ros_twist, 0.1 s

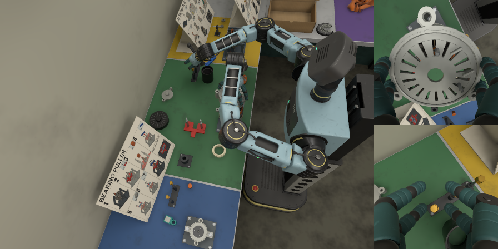R 646 -368 144, 52 -33 -79, -54 -84 0, 25, tips 19 -21 131, 19 21 131, -19 21 131, -19 -21 131. L 372 -107 251, -1 -1 -100, -83 56 0, 112, tips 19 67 129, 19 -68 130, -19 -69 129, -19 68 130. Base. Camera 333 563 1198, 21 -43 -88, -97 -22 -12

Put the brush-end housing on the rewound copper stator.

right_twist: {linear: {x: 0.000, y: 0.000, z: 0.000}, angular: {x: 0.00, y: 0.00, z: 0.00}}
right_gripper: {position: 0.026}
right_thumb: {thumb_x: 0.000, thumb_y: 0.000, thumb_z: 0.000}
right_index: {index_x: 0.000, index_y: 0.000, index_z: 0.000}
right_middle: {middle_x: 0.000, middle_y: 0.000, middle_z: 0.000}
right_ring: {ring_x: 0.000, ring_y: 0.000, ring_z: 0.000}
left_twist: {linear: {x: 0.000, y: 0.002, z: -0.155}, angular: {x: 0.00, y: 0.00, z: 0.00}}
left_gripper: {position: 0.105}
left_thumb: {thumb_x: 0.000, thumb_y: 0.000, thumb_z: 0.000}
left_index: {index_x: 0.000, index_y: 0.000, index_z: 0.000}
left_middle: {middle_x: 0.000, middle_y: 0.000, middle_z: 0.000}
left_ring: {ring_x: 0.000, ring_y: 0.000, ring_z: 0.000}
cmd_vel: {linear: {x: 0.000, y: 0.000}, angular: {z: 0.00}}
